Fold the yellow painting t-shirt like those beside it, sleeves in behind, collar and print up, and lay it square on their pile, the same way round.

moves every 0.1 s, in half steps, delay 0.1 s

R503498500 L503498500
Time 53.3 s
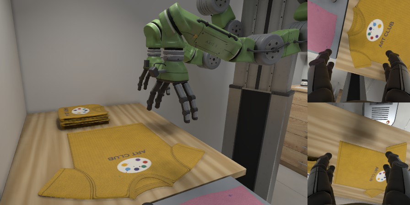C515 R500548475500600500571500429127t518426647i518574647m482574647r482426647e566513504 L514548396500600500429500571126t518574647i518426647m482426647r482574647e586501419

B501498495
B502493481
B504487464
B505482448
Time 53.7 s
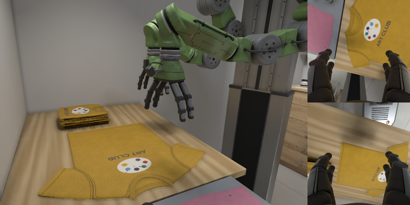C515 R499548479500600501568501427127t518426647i518574647m482574647r482426647e565513505 L510548400500600500432500573126t518574647i518426647m482426647r482574647e584501420

B506478439
B506476435
B506478438
B505481447
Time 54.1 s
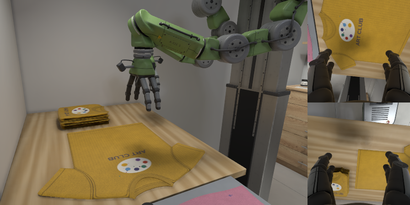C515 R490548509500600500552500415127t518426647i518574647m482574647r482426647e562513522 L485548430501600500448501585126t518574647i518426647m482426647r482574647e561501434

B504487462
B502493480
hold
hold
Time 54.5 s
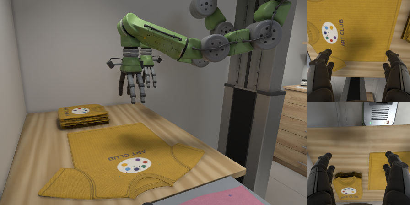C515 R490548521500600500546500411127t518426647i518574647m482574647r482426647e562513527 L479548442500600500454501589126t518574647i518426647m482426647r482574647e555501440

hold
hold
hold
hold
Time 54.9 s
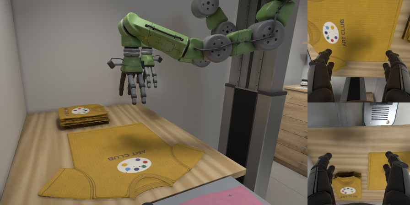C515 R490548519500600500546500411127t518426647i518574647m482574647r482426647e561513527 L479548440500600500454500589126t518574647i518426647m482426647r482574647e555501440

hold
hold
hold
R501502492500494500500t500503500i500497500m500497500r500503500 L509504491500494500500t500497500i500504500m500504500r500496500
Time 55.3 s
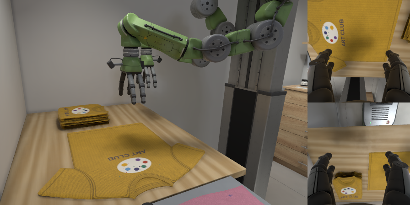C515 R490548520500600500546500411127t518426647i518574647m482574647r482426647e561513527 L479548441500600500454500589126t518574647i518426647m482426647r482574647e555501440

R496508488500486500500t500509500i500491500m500491500r500509500 L514508485500486500500t500491500i500509500m500509500r500491500
R495512486500482500500t500512500i500488500m500488500r500512500e494502499 L518512480500482500500t500488500i500512500m500512500r500488500
R494514485500480500500t500510500i500489500m500489500r500511500e497498500 L519514479500480500500t500490500i500511500m500511500r500489500
R494514482500480500500t500507500i500489500m500489500r500511500e497498500 L522514476500480500500t500492500i500511500m500511500r500489500
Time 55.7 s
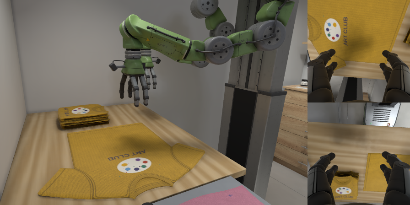C515 R488551517501600500556500417108t518438647i518562647m482562647r482438647e560513527 L482551437500600500444500583108t518562647i518438647m482438647r482562647e557504439

R492514481501478502500t500506500i500489500m500489500r500511500e494498499 L523516474500478500500t500494500i500511500m500511500r500489500
R492516479500476503500t500505500i500489500m500489500r500511500e494498499 L523516471500476500500t500495500i500511500m500511500r500489500
R492518479498474501500t500506500i500489500m500489500r500511500e493500497 L526520471500474500500t500494500i500511500m500511500r500489500
R492518479500472500500t500507500i500489500m500489500r500511500 L528520470500472500500t500493500i500511500m500511500r500489500
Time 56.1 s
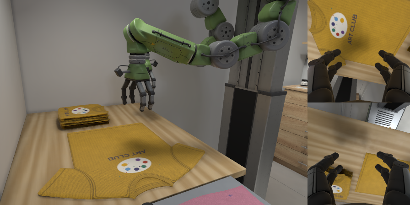C515 R486555513500600500570500428088t518445647i518549647m482549647r482451647e559513527 L487554432500600500430500572088t518555647i518451647m482451647r482549647e562508436

R491520477500470500500t500508500i500489500m500489500r500511500 L527520468500470500500t500492500i500511500m500511500r500489500
R490520475498470501500t500509500i500489500m500489500r500511500 L528520467500470500500t500492500i500512500m500512500r500488500
R490520475498470501500t500509500i500489500m500489500r500511500 L530522466500470500500t500491500i500511500m500511500r500489500
R490522475500468500500t500509500i500495500m500495500r500505500 L530524466500470500500t500491500i500505500m500505500r500495500
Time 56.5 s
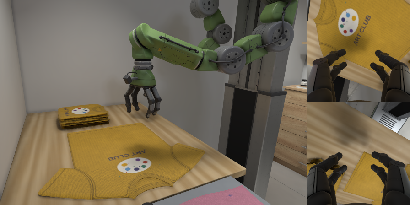C515 R484559508500600500582500443068t518454647i518538647m482538647r482462647e557514526 L492558426500600500418500557068t518546647i518463647m482463647r482537647e566511435

R488522474501468502500t500509500i500495500m500495500r500505500 L529522465498468501500t500491500i500505500m500505500r500495500
R488522474500468503500t500511500 L529522465498468501500t500489500
R488522474498468501500t500507499i500485497m500485497r500515497 L531524465499466498500t500493499i500514497m500514497r500486497
R490522475500468500500t500502500i500499500m500499500r500501500 L531524465500466500500t500499500i500501500m500501500r500499500
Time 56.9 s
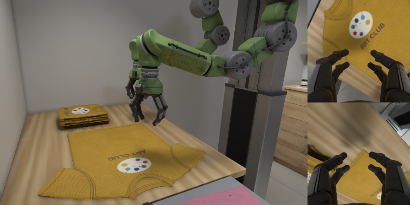C515 R481564502500600500594500467047t518467647i518530647m482530647r482470647e553516525 L498564417500600500405500532046t518533647i518470647m482470647r482530647e573516433

R488522474498468501500t500505499i500496499m500496499r500504499 L530522466500468500500t500496499i500504499m500504499r500496499
R488522474498468501500t500501500i500506501m500506501r500494501 L531524465500468500500t500499500i500494501m500494501r500506501
R490522475498468501500 L529522465500468500500t500498500
R490522475500468500500 L530524466500468500500
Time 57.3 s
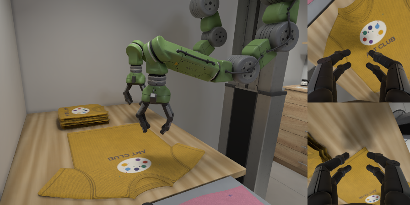C515 R478569497500600500599500488043t518470646i518528646m482528646r482472646e550516523 L504569411500600500401500512043t518531646i518472646m482472646r482528646e577518431

R490522475500468500500 L529522465499470498500
R488520477500470503500 L528522467499470498500
R490518475500470503500 L527520468500470500500
R491518477498472501500 L526520471500472500500
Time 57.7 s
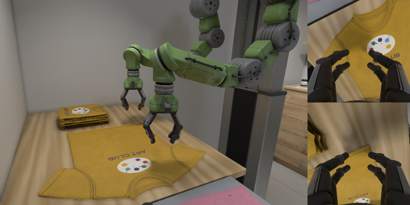C515 R475574491500600501599500514046t518469646i518531647m482531647r482469647e546517521 L510574402500600500401500486046t518531647i518469647m482469647r482531647e582521430

R490518480500474500500 L525518472498474501500
R492518481500476500500 L525518472498476501500
R492516481498476501500 L523518474500476500500
R494516485498478501500 L520514476500478500500
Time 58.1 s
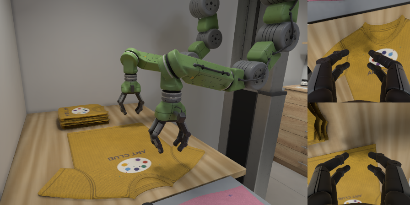C515 R473579487500600500595500532046t518469646i518531647m482531647r482469647e543518519 L515579397500600500405500468046t518531647i518469647m482469647r482531647e585523429

R494512485498480501500 L519512479500480500500
R495512486500482500500 L517512483500482500500
R495508489500484500500 L514510485500484500500
R498504494 L509506491
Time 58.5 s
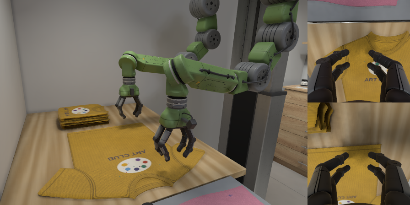C515 R471581484500600500589499545046t518469646i518531647m482531647r482469647e541518517 L518581392500600501411500455046t518531647i518469647m482469647r482531647e586524429

hold
L503498500
hold
hold
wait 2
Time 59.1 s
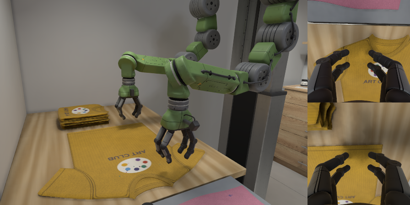C515 R471581483500600500589500546046t518469646i518531647m482531647r482469647e541518517 L519582392500600500411500454046t518531647i518469647m482469647r482531647e587524429

L503498500
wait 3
R503504500 L501504502
R503512500 L501512502
R503518500 L501518502498498501500
R502520499 L501518502
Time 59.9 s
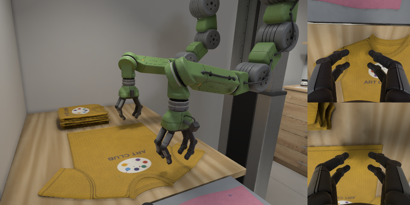C515 R471583483500600500589500546046t518469646i518531647m482531647r482469647e541518517 L519583392500600500411500454046t518531647i518469647m482469647r482531647e587525429

R502520499 L501520502
R502522499 L501522502499500498500
R502522499 L501522502
R502520499500498503500 L502520503
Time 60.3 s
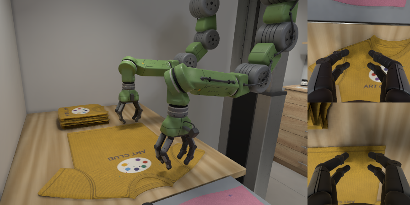C515 R471588483500600500589500546046t518469646i518531647m482531647r482469647e540519517 L519588392500600500411500453046t518531647i518469647m482469647r482531647e587526429

R502516499 L501516502
R504514499 L501514502
R503508500 L501508502
hold
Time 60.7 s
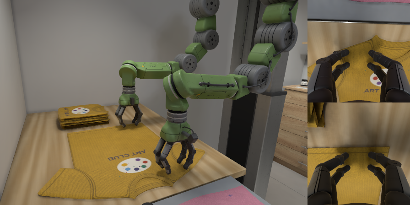C515 R472592483499600500588500547046t518469646i518531647m482531647r482469647e541520517 L519592392500600500412500453046t518531647i518469647m482469647r482531647e587526429

hold
hold
R503500500
R503504500 L503502500
R503506500 L503504500
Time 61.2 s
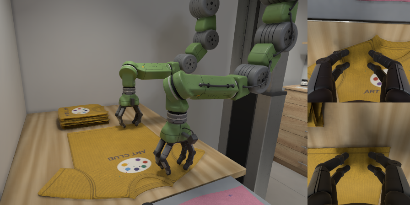C515 R472592483499600500588501547046t518469646i518531647m482531647r482469647e541520517 L519592392500600499411500454046t518531647i518469647m482469647r482531647e587526429

R501508502
R501508502 L501500502
R500506500 L501502502
R500506500 L501504502
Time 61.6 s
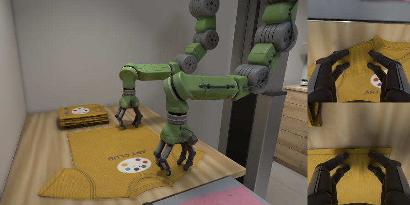C515 R471594483499600500588501547047t518469646i518531647m482531647r482469647e540521517 L519593392500600499411500454046t518531647i518469647m482469647r482531647e587526429

R503508500
L500502500
L500502500
L500502500
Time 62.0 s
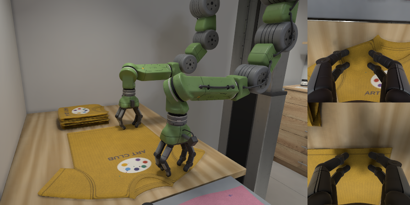C515 R471594482499600500588501547047t518469646i518532646m482532646r482469647e540521517 L519594392500600499411500454046t518531647i518469647m482469647r482531647e587526429

Ri500499500m500499500 L500502500
L500502500
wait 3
L501502502m500501500
Rr500499500 L501504502
hold
R503508500
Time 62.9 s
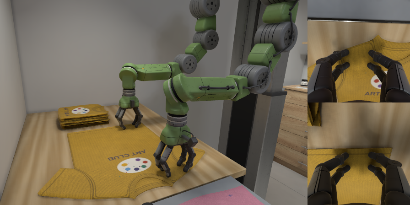C515 R471594482499600500588501547047t518469646i518531646m482531646r482469646e540521517 L519594392500600499411500454046t518531647i518469647m482469646r482531646e586526429

hold
Ri500499501m500499501
hold
hold
Lm500501501r500500501
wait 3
Rt500505500i500494500m500494500r500504500 Lt500495500i500505500m500506500r500494500
R503506500
Rt500505500r500504500 Lt500495500i500505500
